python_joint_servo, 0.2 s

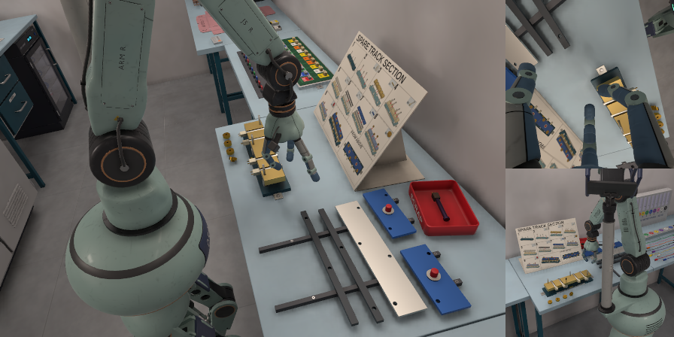R joints -9 11 133 -1 30 -110, 332 56 117, 1 0 -100, -51 86 0, 75, tips 0 -91 143, 20 11 147, -20 11 147. Torso joints 308. Base. Camera 179 -620 677, 7 77 -63, 97 -20 -13
arm.servo_j([-0.163, 0.184, 2.328, -0.025, 0.532, -1.922])
arm.gripper.move(0.075)
arm.move_thumb(0.000, -0.091, 0.143)
arm.move_index(0.020, 0.011, 0.147)
arm.move_middle(-0.020, 0.011, 0.147)
torso.move(0.308)
base.move(0.000, 0.000, 0.000)

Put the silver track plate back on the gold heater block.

arm.servo_j([-0.020, 0.229, 2.283, -0.012, 0.536, -1.805])
